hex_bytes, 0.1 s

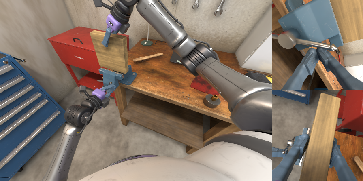R -125 197 481, -54 81 24, 41 0 91, 33. L -124 390 368, 40 24 88, 25 -96 15, 0. Camera 472, 0 74 67, 100 0 0

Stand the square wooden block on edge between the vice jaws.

7BF80585E800800800FFF800800800800800800FFE
